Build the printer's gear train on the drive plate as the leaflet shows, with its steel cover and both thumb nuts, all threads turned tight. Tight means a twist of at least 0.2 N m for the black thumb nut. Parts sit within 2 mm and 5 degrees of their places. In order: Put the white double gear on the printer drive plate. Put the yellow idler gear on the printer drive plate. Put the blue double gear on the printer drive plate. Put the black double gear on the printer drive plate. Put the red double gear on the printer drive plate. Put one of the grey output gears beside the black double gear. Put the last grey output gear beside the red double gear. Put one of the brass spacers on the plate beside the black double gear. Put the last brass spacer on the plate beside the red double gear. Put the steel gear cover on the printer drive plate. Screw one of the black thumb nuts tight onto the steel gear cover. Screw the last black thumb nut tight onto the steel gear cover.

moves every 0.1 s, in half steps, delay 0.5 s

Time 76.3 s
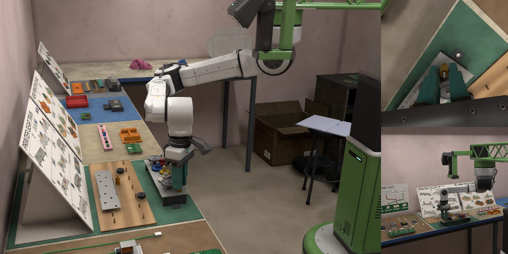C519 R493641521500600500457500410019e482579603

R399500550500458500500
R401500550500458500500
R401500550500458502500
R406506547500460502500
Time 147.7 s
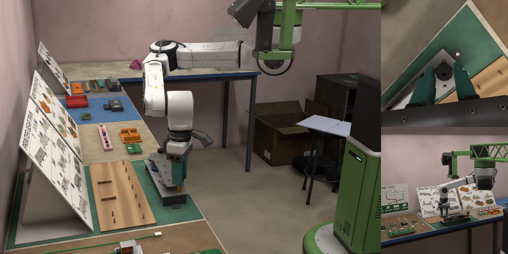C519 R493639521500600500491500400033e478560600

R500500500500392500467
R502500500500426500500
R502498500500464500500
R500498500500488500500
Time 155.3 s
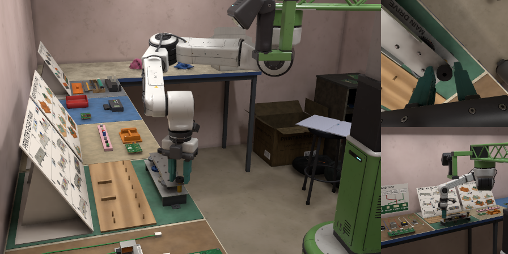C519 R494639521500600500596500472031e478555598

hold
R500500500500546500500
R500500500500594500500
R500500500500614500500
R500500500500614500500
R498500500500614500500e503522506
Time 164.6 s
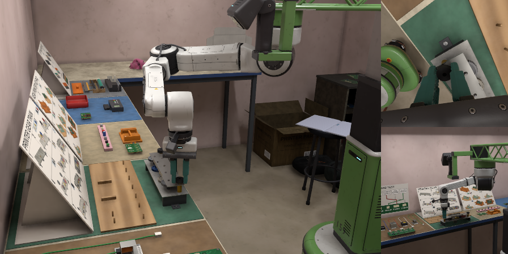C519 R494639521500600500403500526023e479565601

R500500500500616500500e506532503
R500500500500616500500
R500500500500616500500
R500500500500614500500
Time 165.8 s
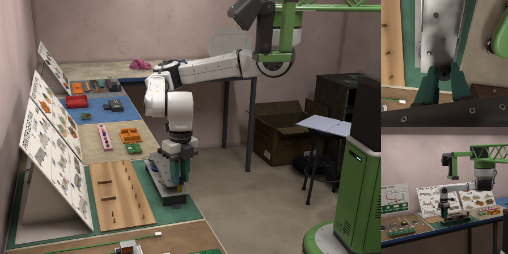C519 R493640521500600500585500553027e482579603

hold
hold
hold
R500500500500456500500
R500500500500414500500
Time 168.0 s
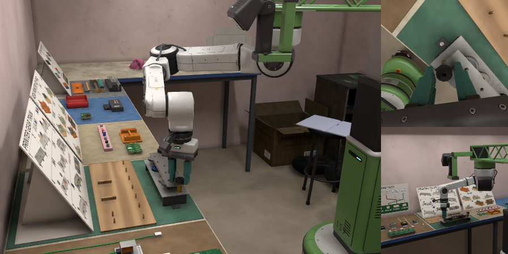C519 R494640521500600500400500508033e479563600

R502500500500394500500
R500498500500394500500
R500498500500394500500e498492498
R500500500500394498500
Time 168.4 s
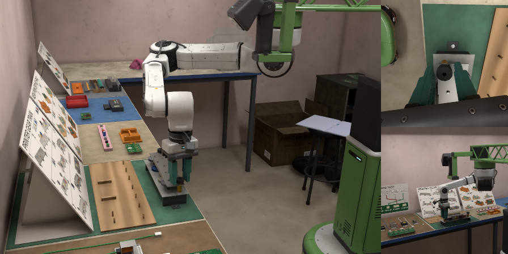C519 R493639521500600500423500436033e478560599

R502500500500400498467
R500500500500430500500
R500500500500464500500
R500498500500488500500
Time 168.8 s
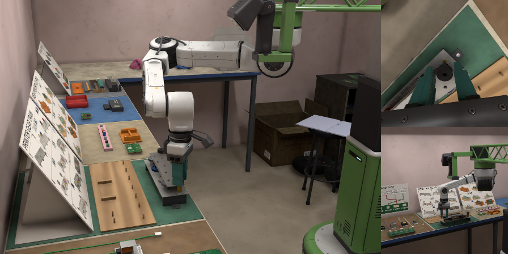C519 R493639521499600500490500400033e478557599

R500498500
hold
hold
hold
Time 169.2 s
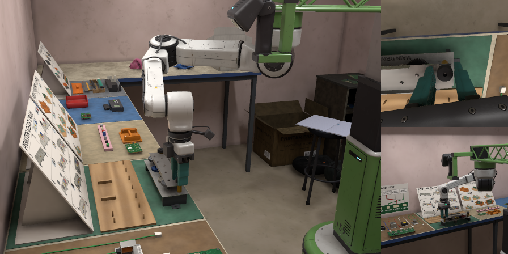C519 R494640521500600500548500412030e478556598

hold
R500498500500542500500
R500498500500586500500
R500498500500604500500
R500498500500606500500e501514506
R500498500500606500500
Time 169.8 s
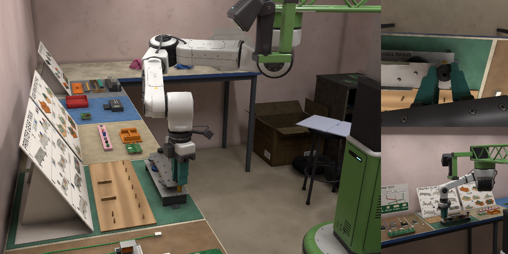C519 R494640521500600500550500414023e478556598

R500498502502606500500
R500498502502606500500
R500498500500606500500e502514502
R500498500500606500500
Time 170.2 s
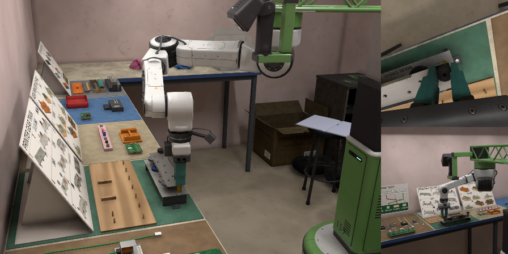C519 R494640521500600500504500400023e478557598

R500498500500606500500
R500498500500606500500e503520504
R500498500500606500500
R500498500500606500500
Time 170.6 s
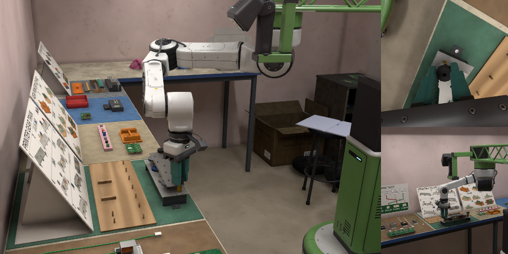C519 R494640521500600500426500432023e478561600

R500498500500606500500
R500498500500606500500
R500498500500606500500
R500498500500606500500
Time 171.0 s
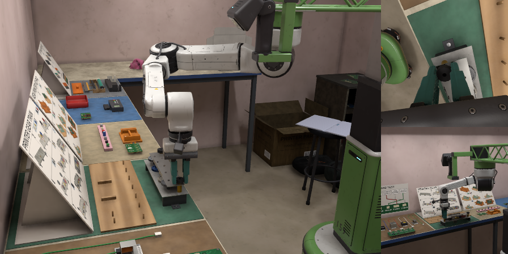C519 R494640521500600500400500503023e479564601

R500498500500606500500
R500498500500606500500
R500498500500606500500
R500498500500606500500
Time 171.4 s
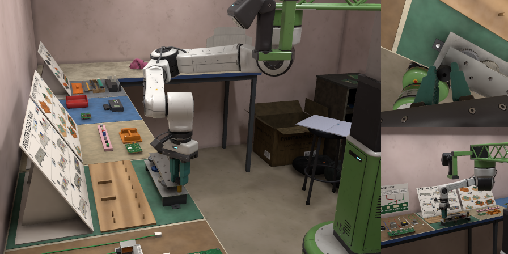C519 R494640521500600500431500572023e480568601

R500498500500600500500
R500498500500564500500
R500498500500526500500
hold
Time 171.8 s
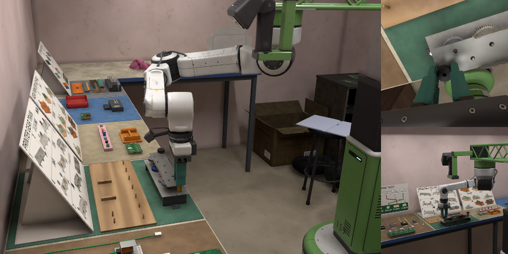C519 R494640521500600500500500600023e480572602

hold
R500498500500502500510
hold
hold
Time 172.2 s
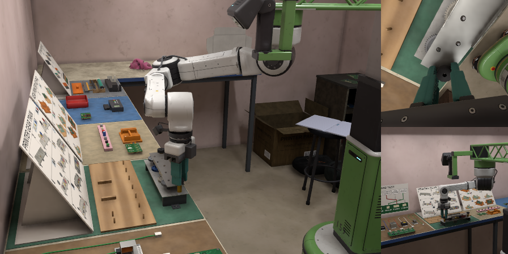C519 R493640521500600500551500586024e481575602

hold
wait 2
R502496500
R502480500
R502458500
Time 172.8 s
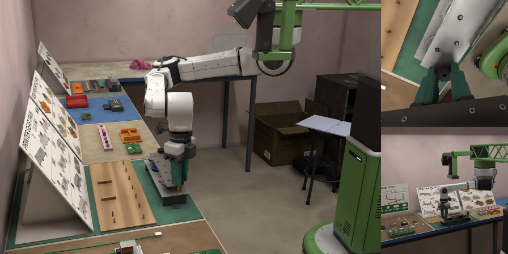C519 R493640521500600500553500585028e481575602

R503438504
R505424507
R512416516e497460510
R519416525e500460516
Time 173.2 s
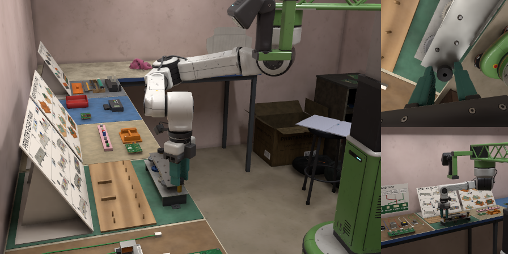C519 R493639521500600500554500584034e481574602

R521428527e503468523
R515446522e504470517
R511472511
hold
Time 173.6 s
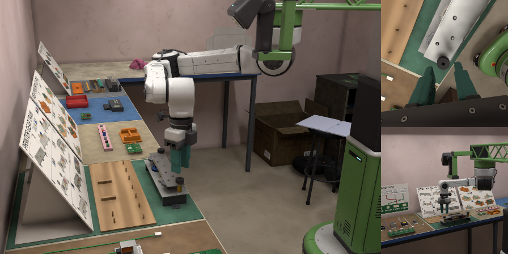C519 R494625522500600500554500584034e480566604

hold
R500500502
hold
hold
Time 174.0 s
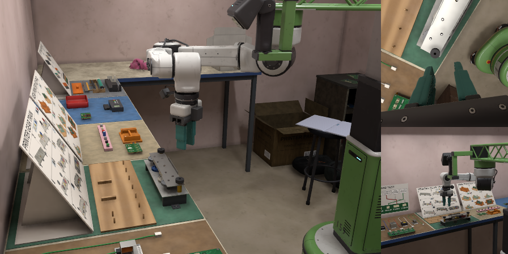C519 R498612527500600500554501584034e480560607

hold
hold
hold
hold
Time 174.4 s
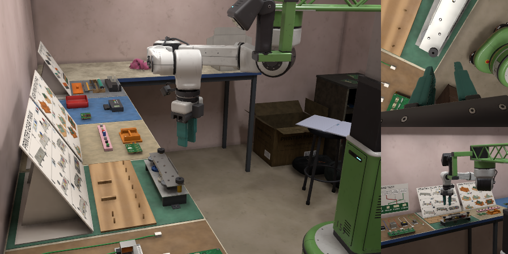C519 R498611527500600500554500584034e480560607

hold
hold
hold
hold
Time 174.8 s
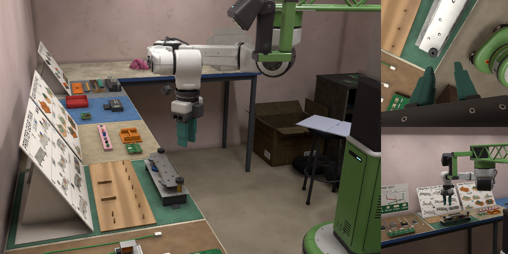C519 R498612527500600500554500584034e480560607

hold
hold
hold
hold
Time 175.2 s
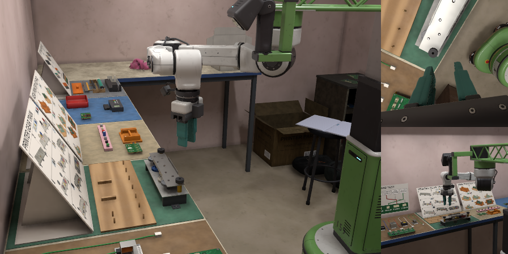C519 R498612527500600500554500584034e480560607

done
